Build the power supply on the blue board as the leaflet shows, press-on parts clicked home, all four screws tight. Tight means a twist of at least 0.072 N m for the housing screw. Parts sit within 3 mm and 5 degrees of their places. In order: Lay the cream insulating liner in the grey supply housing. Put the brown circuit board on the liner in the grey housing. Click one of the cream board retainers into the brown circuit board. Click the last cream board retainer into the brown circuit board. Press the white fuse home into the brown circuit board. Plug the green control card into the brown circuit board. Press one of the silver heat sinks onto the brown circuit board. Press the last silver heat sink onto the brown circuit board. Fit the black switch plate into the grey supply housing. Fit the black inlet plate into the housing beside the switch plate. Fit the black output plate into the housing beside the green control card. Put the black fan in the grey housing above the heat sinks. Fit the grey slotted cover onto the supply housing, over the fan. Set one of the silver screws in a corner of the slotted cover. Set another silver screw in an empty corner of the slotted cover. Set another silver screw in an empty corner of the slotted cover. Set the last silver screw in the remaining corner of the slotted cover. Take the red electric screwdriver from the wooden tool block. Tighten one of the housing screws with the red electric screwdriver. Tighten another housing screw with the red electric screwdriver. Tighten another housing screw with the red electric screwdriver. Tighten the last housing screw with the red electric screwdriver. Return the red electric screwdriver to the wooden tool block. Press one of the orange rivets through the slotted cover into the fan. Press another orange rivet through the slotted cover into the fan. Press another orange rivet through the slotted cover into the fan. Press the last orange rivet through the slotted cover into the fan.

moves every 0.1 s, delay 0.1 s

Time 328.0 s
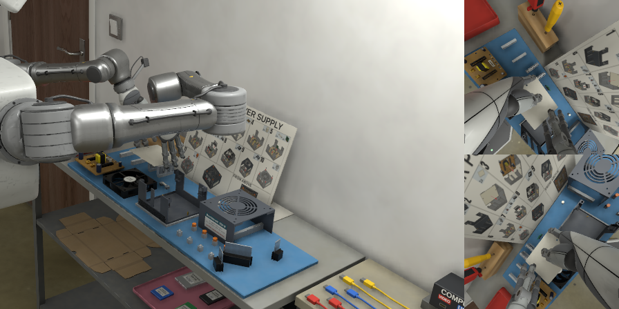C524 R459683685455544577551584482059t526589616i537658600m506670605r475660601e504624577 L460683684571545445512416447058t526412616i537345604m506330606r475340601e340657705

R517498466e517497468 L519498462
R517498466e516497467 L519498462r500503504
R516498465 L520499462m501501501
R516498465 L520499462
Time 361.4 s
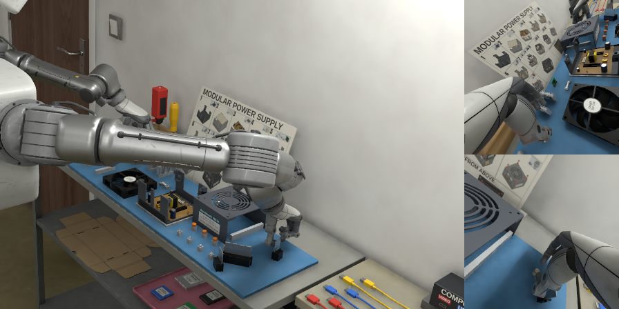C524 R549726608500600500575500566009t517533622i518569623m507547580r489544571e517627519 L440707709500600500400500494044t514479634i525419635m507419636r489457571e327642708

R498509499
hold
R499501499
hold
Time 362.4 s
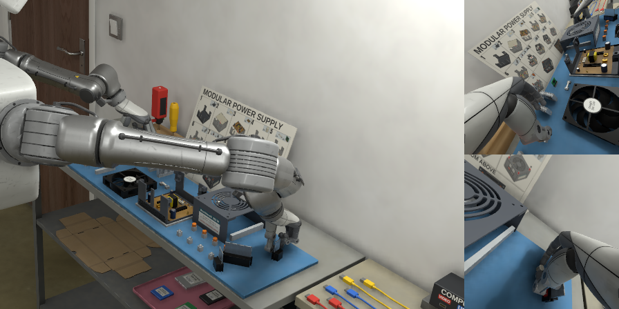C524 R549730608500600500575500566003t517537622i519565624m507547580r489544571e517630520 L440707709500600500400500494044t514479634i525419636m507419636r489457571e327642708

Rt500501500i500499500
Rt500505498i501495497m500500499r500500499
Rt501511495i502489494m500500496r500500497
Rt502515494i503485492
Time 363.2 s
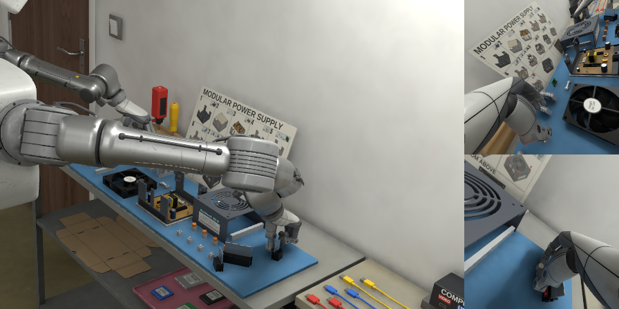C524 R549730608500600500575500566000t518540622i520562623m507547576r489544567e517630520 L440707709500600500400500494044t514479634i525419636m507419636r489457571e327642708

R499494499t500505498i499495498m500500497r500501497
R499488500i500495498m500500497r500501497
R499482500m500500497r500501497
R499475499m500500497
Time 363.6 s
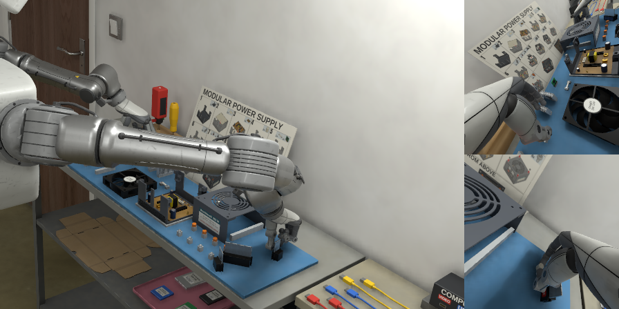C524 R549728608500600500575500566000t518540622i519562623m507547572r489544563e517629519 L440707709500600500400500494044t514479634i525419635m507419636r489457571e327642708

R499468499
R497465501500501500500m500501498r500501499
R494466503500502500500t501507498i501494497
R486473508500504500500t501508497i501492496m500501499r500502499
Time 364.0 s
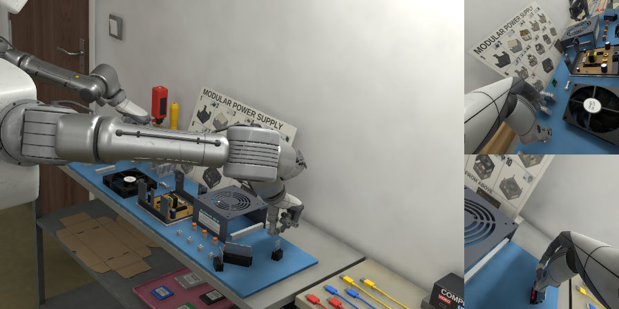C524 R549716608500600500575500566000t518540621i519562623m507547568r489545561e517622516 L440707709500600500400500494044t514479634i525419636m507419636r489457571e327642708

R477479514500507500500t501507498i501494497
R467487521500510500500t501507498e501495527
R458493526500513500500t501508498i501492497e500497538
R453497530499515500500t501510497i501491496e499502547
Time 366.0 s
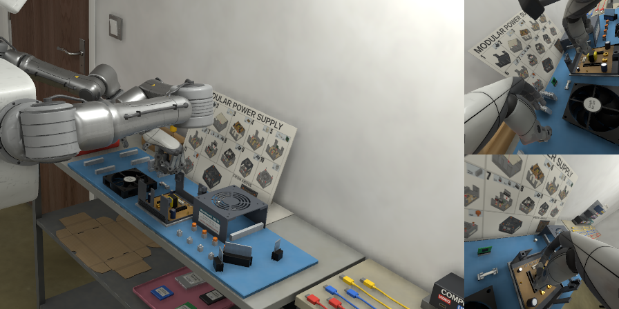C524 R469709665500600500598500479000t518542621i521561623m507548568r489547560e484631600 L440707710500600500400500494044t514479634i525419635m507419636r489457571e327642708

R498537499
R500529499
R500514499
hold
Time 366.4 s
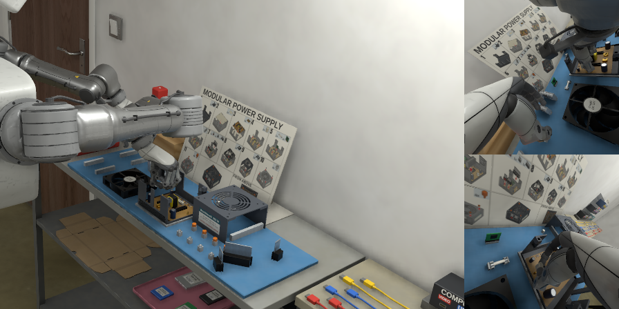C524 R467723666500600500597500477000t518542621i521561623m507548568r489547560e479640602 L440707710500600500400500494044t514479634i525419635m507419636r489457571e328642708

R500498498t502508497i500490495
Rt502505499i500494498
Rt502505499
Rt502505498i501494497
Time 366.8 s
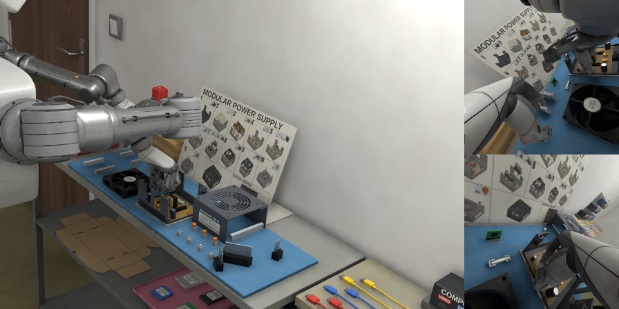C524 R467724666500600500597500477000t518541622i519562623m507548568r489547560e479640602 L440707710500600500400500494044t514479634i525419636m507419636r489457571e327642708

Rt502506498
hold
hold
R501499498
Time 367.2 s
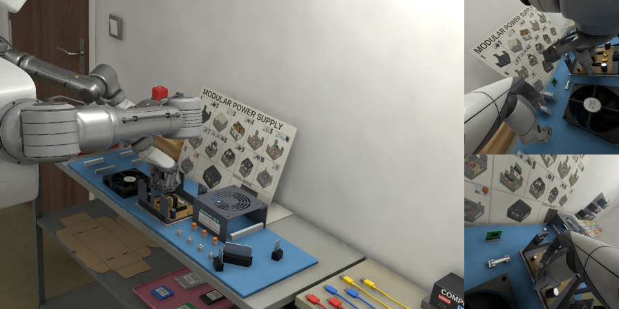C524 R467724666500600500597500477000t518541622i519562623m507548568r489547560e479640602 L440707710500600500400500494044t514479634i525419635m507419636r489457571e327642708

hold
hold
hold
R498499497
R497500496
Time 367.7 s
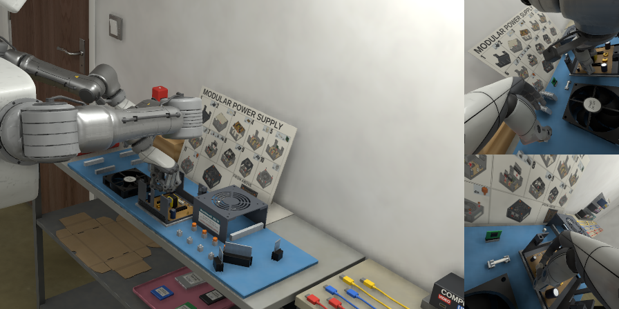C524 R467724666500600500597500477000t518541622i519562623m507548568r489547560e480640602 L440707710500600500400500494044t514479634i525419635m507419636r489457571e327642708

hold
hold
hold
R499502498
R499504498
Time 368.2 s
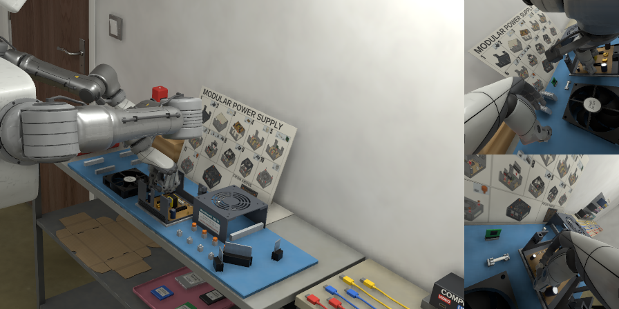C524 R466724666500600500597500477000t518541622i519562623m507548568r489547560e480640602 L440707710500600500400500494044t514479634i525419635m507419636r489457571e327642708

R500505498
R500504498
R500503498
hold
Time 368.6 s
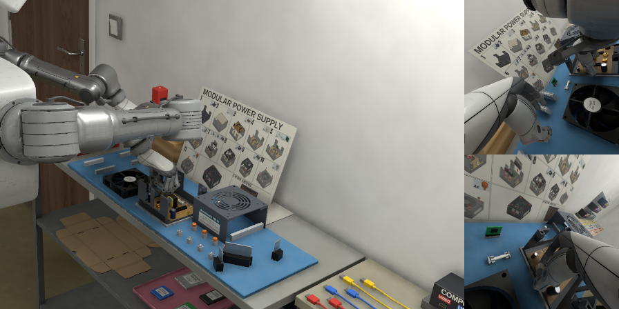C524 R466727665500600500597500477000t518541622i519562623m507548568r489547560e479642602 L440707710500600500400500494044t514479634i525419636m507419636r489457571e327642708

Rt502507497
Rt502509497i501492497
Rt502507498i501493497
Rt500502500i500498499
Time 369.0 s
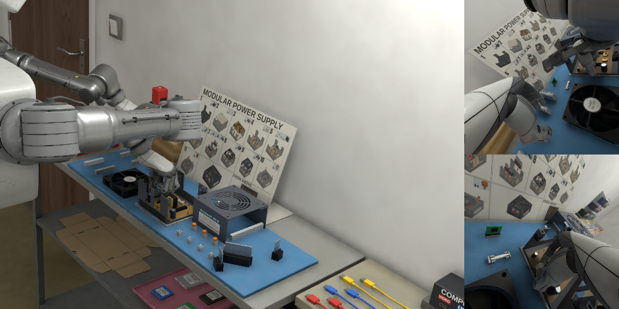C524 R466727665500600500597500477000t518541621i519562623m507548568r489547560e479642602 L440707710500600500400500494044t514479634i525419636m507419636r489457571e327642708

Rt500499501i500501500
Rt500499500
Rt500499500
Rt500499500i500501500
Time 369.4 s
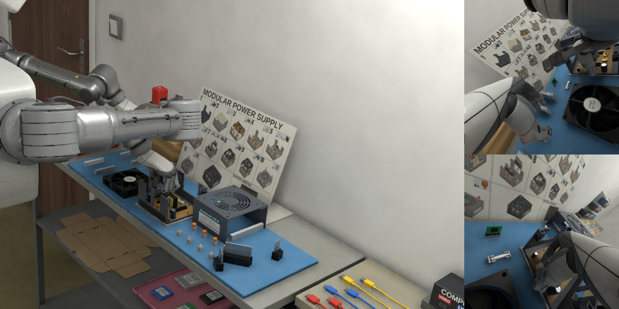C524 R466727665500600500597500477000t518540622i519563623m507548568r489547560e479642602 L440707710500600500400500494044t514479634i525419636m507419636r489457571e327642708

Rt500497500i500502500
hold
Rm500499504r500499503
Rt500499500m500499506r500497506
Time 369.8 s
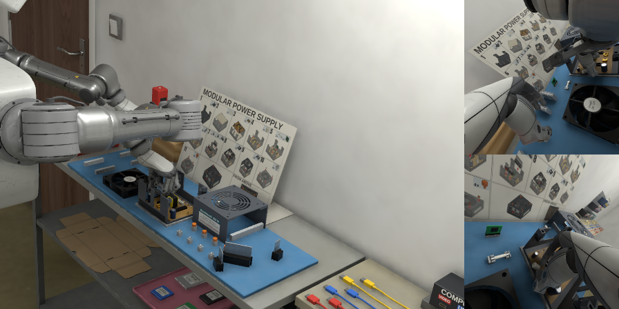C524 R466727665500600500597500477003t517537622i519565623m507548568r489547560e479642602 L440707710500600500400500494044t514479634i525419636m507419636r489457571e327642708

Rt500499500i500501500m500500506r500497507
R501498499m500500507r500498507
R502498500m500500503r500499505
R502498500m500500502
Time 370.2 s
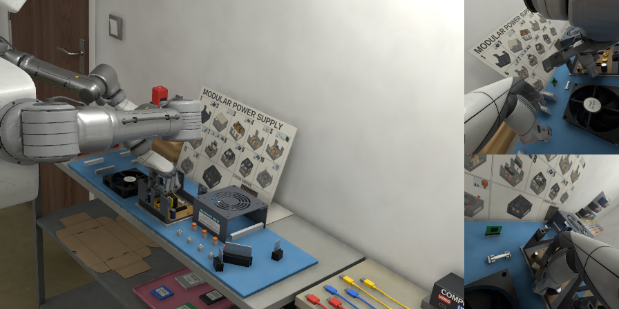C524 R466727665500600500597500477004t517536622i519566623m507547575r489544568e479642602 L440707710500600500400500494044t514479634i525419635m507419636r489457571e327642708

Rm500500502
Rr500500501
Rm500500502
Rt500501500i500499500m500500502
Rt501504500i500496500m500500502
hold
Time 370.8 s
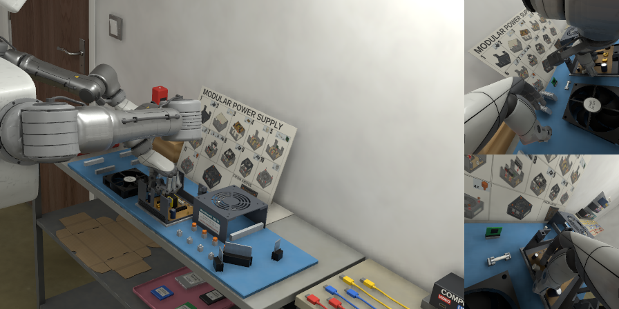C524 R467727666500600500597500477004t517536622i519566623m507547579r489543571e479642602 L440707710500600500400500494044t514479634i525419636m507419636r489457571e327642708

Rt501504500i500495500
Rt501504500i501495500
Rt501504500
Rt501504500i501495500
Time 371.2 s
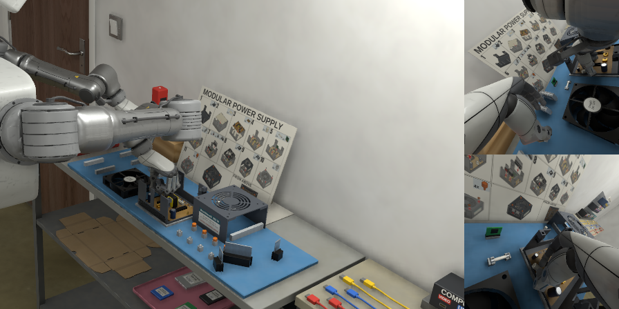C524 R467727666500600500597500477000t518541622i519560624m507547580r489543571e479642602 L440707710500600500400500494044t514479634i525419635m507419636r489457571e327642708

Rt500504498i500495497
Rt501512494i502488492m500500497r500500497
Rt502520490i504481487
Rt503522489i505479486m500500496r500500497
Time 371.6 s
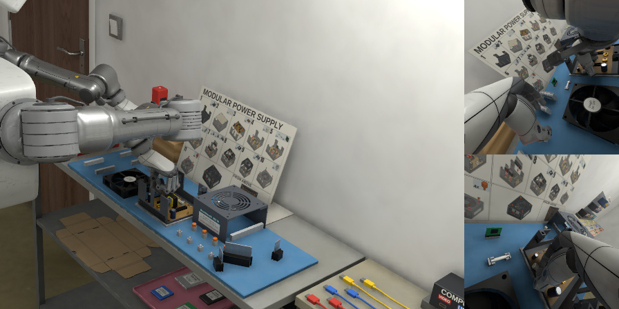C524 R467727666500600500597500477000t518541622i519560624m507547579r489543570e479642602 L440707710500600500400500494044t514479634i525419635m507419636r489457571e327642708

R500501498t503522489m500500497r500500497
R500504498t503522489m500500497r500500497
R500506498t503522490m500500497r500500497
R500508498499500501500t503522490m500500497r500501497
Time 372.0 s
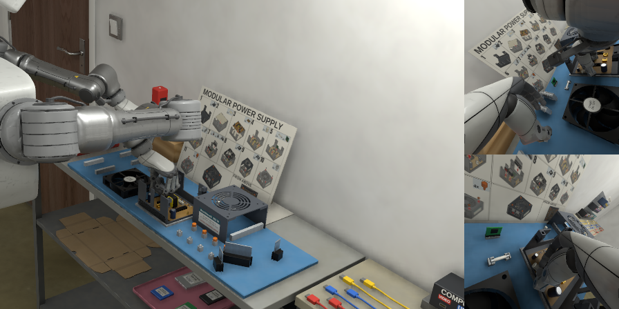C524 R467727666501600501597500477000t518541622i519560624m507547575r489543566e479642602 L440707710500600500400500494044t514479634i525419635m507419636r489457571e327642708

R500510498t503523490m500500497r500501497
R500511499t502523490i504480488m500500497r500501497
R499513499500500500500t502523490m500500497
R499514499t502523490m500500497r500501498
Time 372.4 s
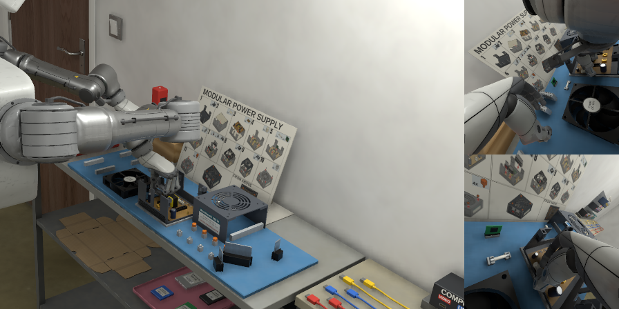C524 R467728665500600500597500477000t518542621i520558621m507547571r489544562e479643602 L440707709500600500400500494044t514479634i525419635m507419636r489457571e328642708

R500513500t502518493i503486493m500501498
Rt502518493i503485492r500502499
Rt502519492i503484491
Rt502519493
R501511500t502520492i504483490
R501508500t502520492
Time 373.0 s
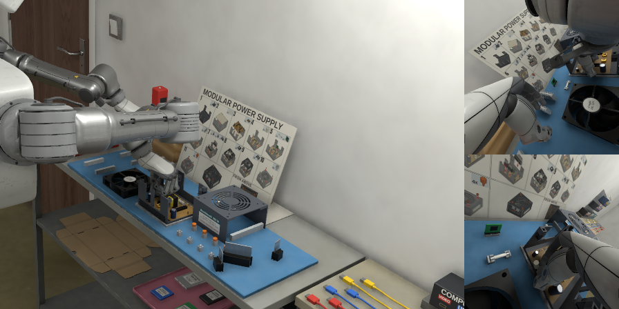C524 R466729665500600501597500477000t519543620i520557621m507548568r489547560e479643602 L440707709500600500400500494044t514479634i525419636m507419636r489457571e328642708

R501505500t502520492
R501501500t502520492
R500498500t502520492
Rt502520491
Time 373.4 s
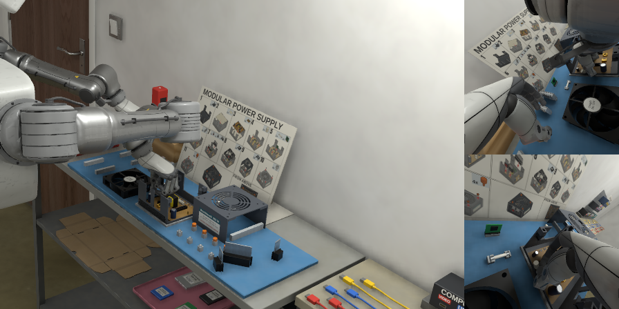C524 R467728665500600500597500477000t519544621i520557622m507548568r489547560e479643602 L440707710500600500400500494044t514479634i525419635m507419636r489457571e328642708

Rt502519490
R501499500t502519490
Rt502519490
Rt501515493i503487492
Rt500505498i501495498
Rt500499500i500501500
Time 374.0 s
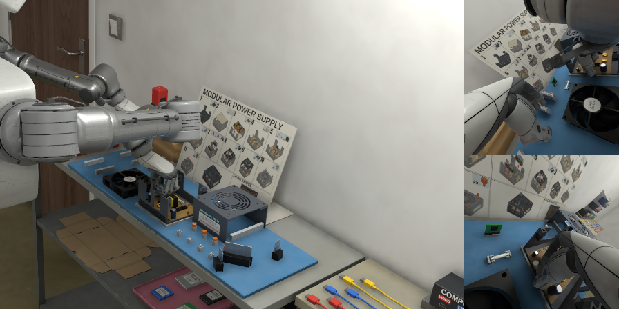C524 R466728665500600500597500477000t519544622i520557622m507548568r489547560e479642602 L440707710500600500400500494044t514479634i525419636m507419636r489457571e328642708

hold
Rt500499500i500502500
Rt500499500
Rt499497500i499503500
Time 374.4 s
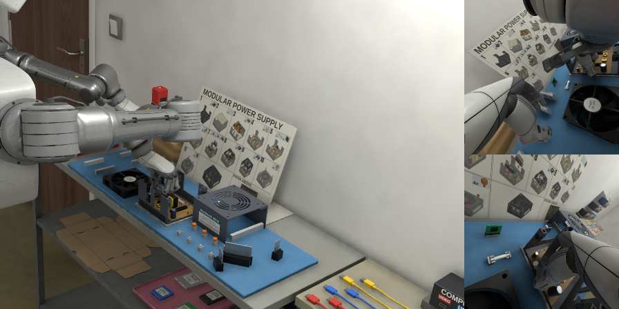C524 R467728666500600500597500477000t518542622i520558622m507548568r489547560e479642602 L440707710500600500400500494044t514479634i525419636m507419636r489457571e328642708

Rt499493500i499508501m500499503r500499503
Rt498490500i498511501m500500506r500499506
Rt498490500i499507501m500500506r500499506
Rm499500507r500499506
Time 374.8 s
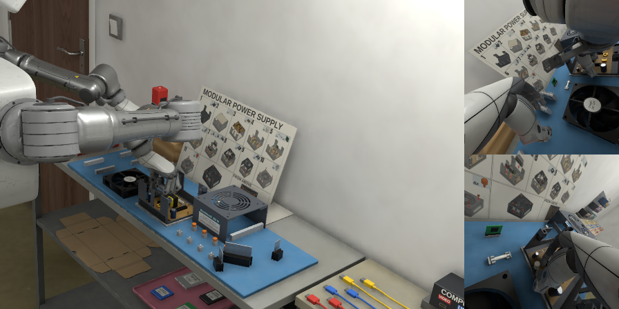C524 R467728666500600500597500477004t517537622i519566623m507547571r489546563e479642602 L440707710500600500400500494044t514479634i525419635m507419636r489457571e327642708

Rm499499506r500498505
R500498498t500502500i500500501m500500502
R500492498m500500502
R500483499t501503500m500500502r500500501
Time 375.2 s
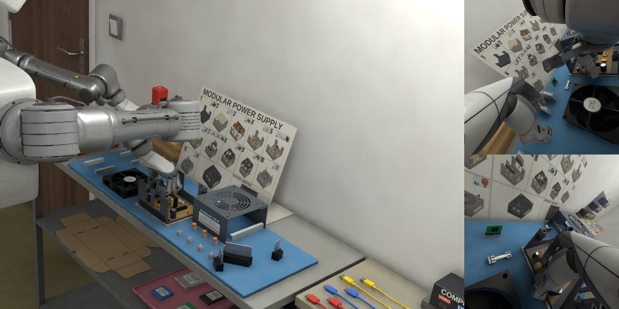C524 R467728666500600500597500477011t516530622i518568623m507547578r489544570e479642602 L440707710500600500400500494044t514479634i525419635m507419636r489457571e327642708

R500471499m500500502
R500463498
R500459498
R500461499
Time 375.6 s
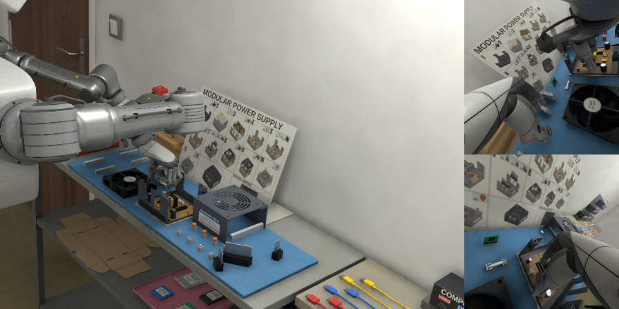C524 R467717666500600500597500477008t517533622i518568624m507547580r489544571e481635602 L440707710500600500400500494044t514479634i525419635m507419636r489457571e327642708

R500475499
R499490499
hold
hold
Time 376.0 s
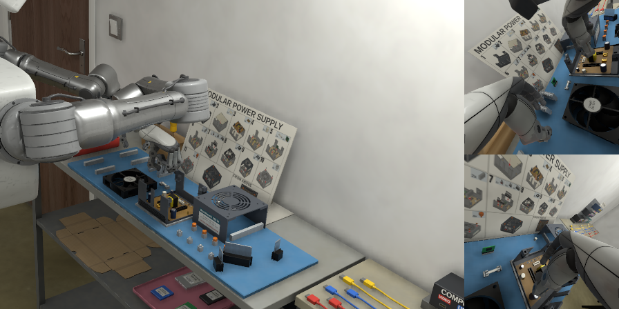C524 R467707666500600500597500477008t517533622i518568624m507547580r489544571e483629601 L440707710500600500400500494044t514479634i525419635m507419636r489457571e327642708

hold
hold
R501513500500503500500e496515501
R502526502500505500500
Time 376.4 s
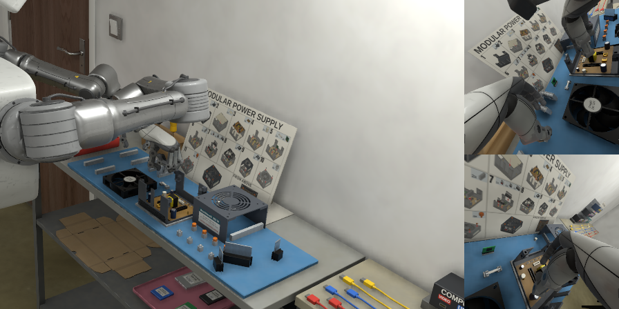C524 R467707666500600500597500476008t517533622i518568624m507547580r489544571e482629601 L440707710500600500400500494044t514479634i525419636m507419636r489457571e327642708

R502533503500506500500
R502530503501506499500
R500518501
R500506499
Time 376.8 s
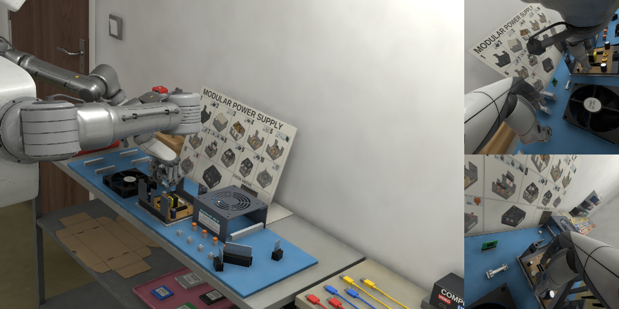C524 R468720668500600499595500468008t517533622i518568624m507547580r489544571e478638603 L440707710500600500400500494044t514479634i525419636m507419636r489457571e328642708

hold
hold
hold
hold
R499506499500500501500
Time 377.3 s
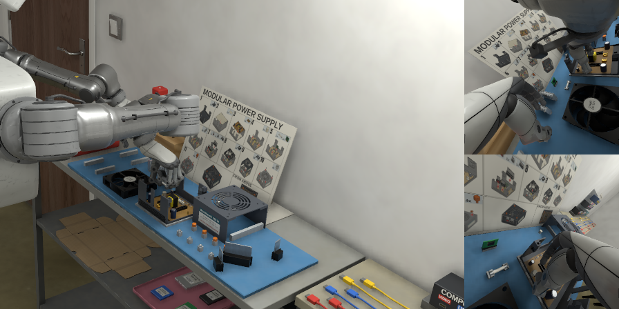C524 R468721668501600500595499468008t517533622i518568624m507547580r489544571e478639604 L440707710500600500400500494044t514479634i525419635m507419636r489457571e328642708

R499513500
R500516499
R500512498
R500507498
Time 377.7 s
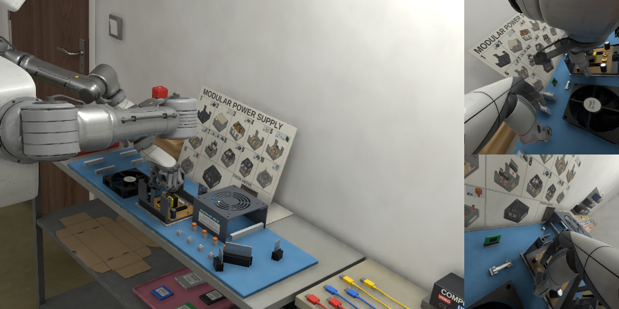C524 R468725668500600500595500468008t517533622i518568624m507547580r489544571e477642604 L440707710500600500400500494044t514479634i525419636m507419636r489457571e328642708

hold
hold
hold
Rt500503501i500496500
Rt501504501i501494500
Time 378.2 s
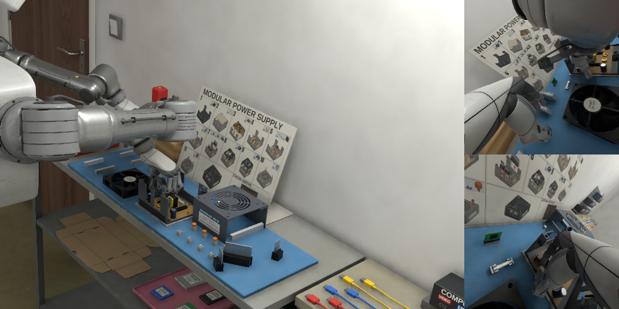C524 R468727668500600500595500468008t517533622i518568624m507547580r489544571e476643604 L440707710500600500400500494044t514479634i525419636m507419636r489457571e328642708

Rt501505500
Rt501506500i501494500
Rt501506500i500494500
Rt500504499i500496498
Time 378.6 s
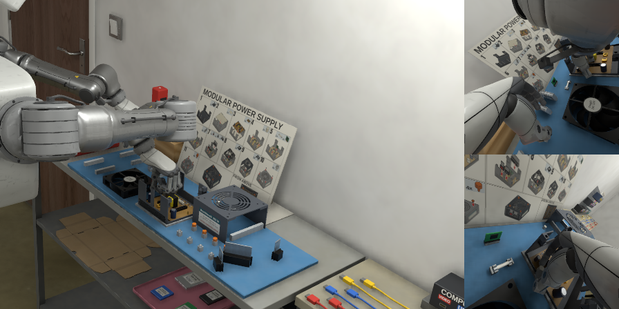C524 R468727668500600500595500468001t517538623i519563625m507547580r489544571e476643604 L440707710500600500400500494044t514479634i525419635m507419636r489457571e328642708

Rt501509496i502491494m500500497r500500497
Rt501515493i503485491
Rt501515493i503485491m500500496r500500497
Rt501516494m500500497r500500497
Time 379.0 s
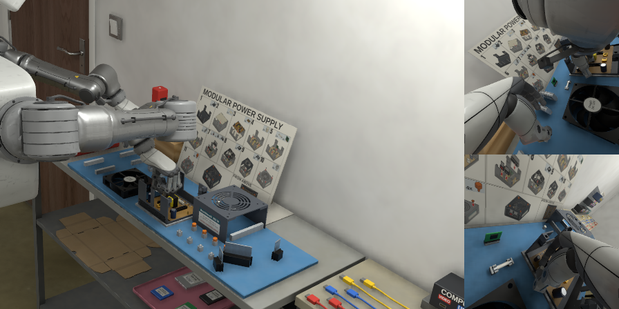C524 R468727668500600500595500468000t518539622i519561624m507547577r489544569e476643604 L440707710500600500400500494044t514479634i525419635m507419636r489457571e328642708

R499497498t501515494i503485492m500500497r500500497
R499494498t501515494m500500497r500500497
R500492498t501515494m500500497r500501497
R500492498t502515494m500500497r500501497
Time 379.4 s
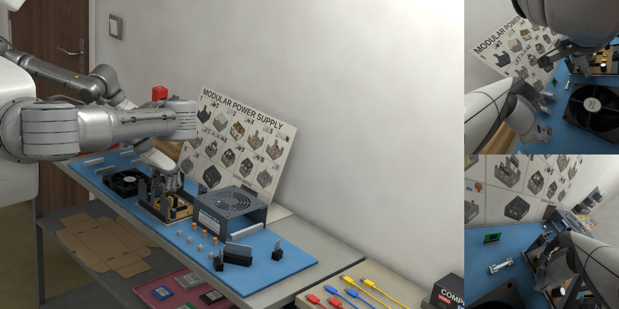C524 R468726668500600500595500468000t518540622i523560623m507547574r489544565e476642604 L440707710500600500400500494044t514479634i525419635m507419636r489457571e328642708

R499494496t502515494m500500497r500501497
R498497494501500500500
R498499494t502515494m500501497r500501498
hold
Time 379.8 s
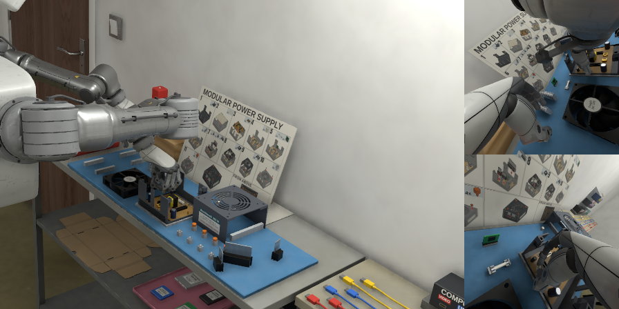C524 R467724667500600500595500468000t518540622i524560623m507547570r489545562e478641603 L440707710500600500400500494044t514479634i525419636m507419636r489457571e328642708

hold
R500499498
hold
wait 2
R499499498497500497500
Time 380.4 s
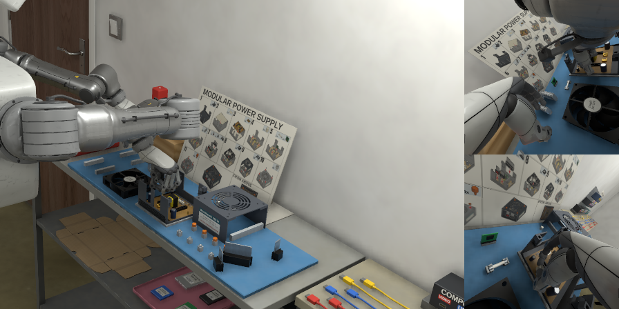C524 R467724666500600501595501468000t518540622i524560623m507548568r489546561e478641603 L440707710500600500400500494044t514479634i525419635m507419636r489457571e328642708

R499500498494500495500t504516494r500501500
R498500499493500494500
R498500498494500494500t505516494
Rt505515494
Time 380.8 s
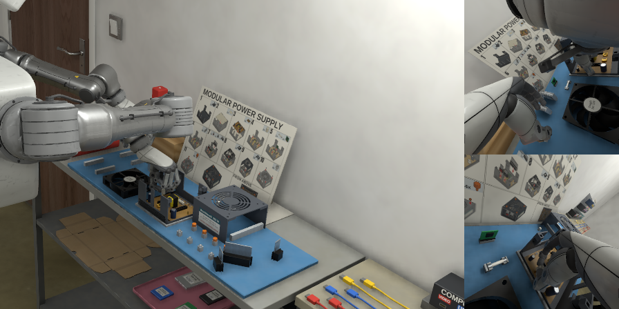C524 R467725666506600492595492468000t518540622i524560624m507548568r489547561e474641606 L440707710500600500400500494044t514479634i525419635m507419636r489457571e328642708

Rt505515493
R500499498500500500500t505515493i498485491
Rt506515493
Rt506515494i499485492
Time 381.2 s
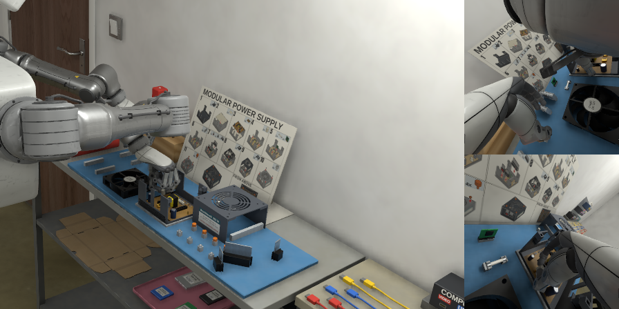C524 R467725665508599490594489469000t518540622i522561624m507548568r489547561e472642607 L440707710500600500400500494044t514479634i525419636m507419636r489457571e328642708

R500500499t506516494i501486493
R500501499t506516494
R500502499t506516494
R500502499t506516494i503486493
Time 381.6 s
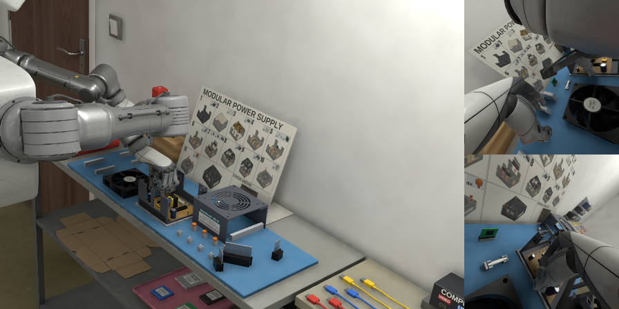C524 R467725666508599490594489469000t518540622i519561624m507548568r489547561e471642607 L440707710500600500400500494044t514479634i525419636m507419636r489457571e328642708

R500503498t506516494
R500503498t506516494
Rt506515494i502486492
R501503499t506515494i501485492
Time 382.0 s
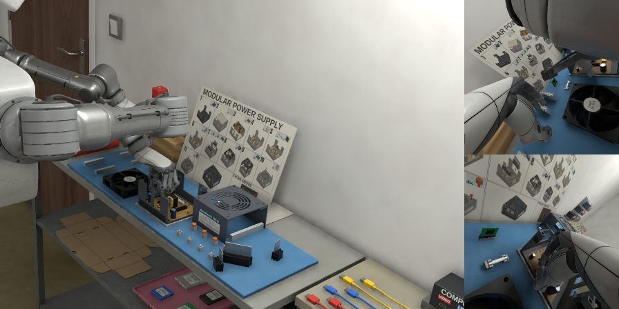C524 R466726666508599490594489469000t518540622i521561624m507548568r489547561e471642607 L440707710500600500400500494044t514479634i525419635m507419636r489457571e328642708

Rt506515494
Rt506515494
Rt506515493i503486492
Rt506515493
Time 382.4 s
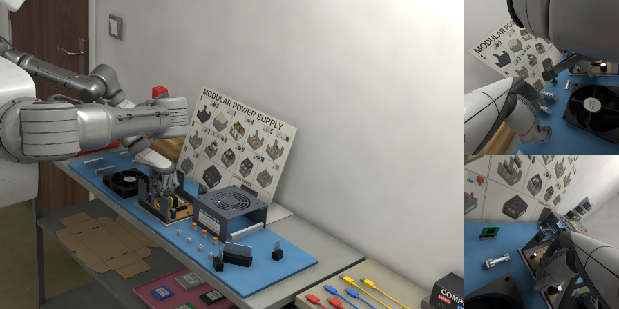C524 R467727666508599490594489469000t518540622i519561624m507548568r489547561e471643608 L440707710500600500400500494044t514479634i525419636m507419636r489457571e328642708

R501499499t506515493
Rt506515493
R501499500t506515493
R501499500t506515494
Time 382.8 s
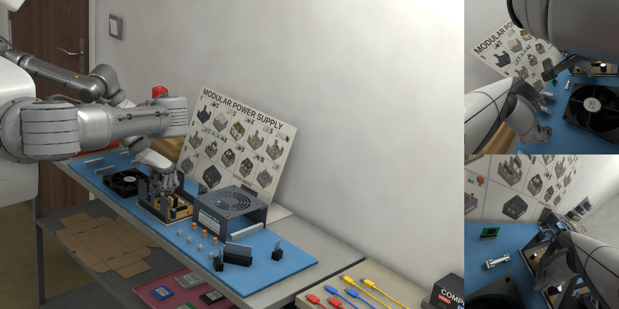C524 R467727666508599490594489469000t518540622i520561624m507548568r489547561e471643608 L440707710500600500400500494044t514479634i525419635m507419636r489457571e328642708

Rt506515494
R501498500t506515494
Rt506515493
Rt506515493
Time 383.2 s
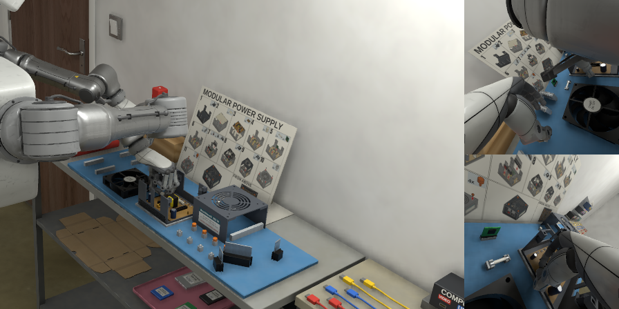C524 R467727666508599490594489469000t518540622i520561624m507548568r489547561e470643608 L440707710500600500400500494044t514479634i525419635m507419636r489457571e328642708

Rt506515493
Rt506515493
Rt506515493
R501498499t506515493
R500496499t506515493
R500495498t506515493
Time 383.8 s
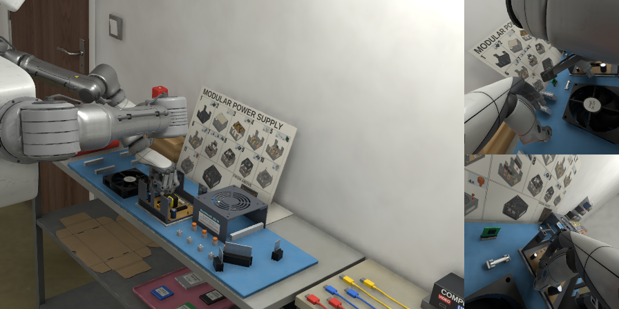C524 R467726666508599490594489469000t518540622i520561624m507548568r489547561e470643608 L440707710500600500400500494044t514479634i525419636m507419636r489457571e328642707

R500494498t506515493
R500495498499500500500t506515494
R498496497497500502500t506515494
R496498496495500503500t506515494
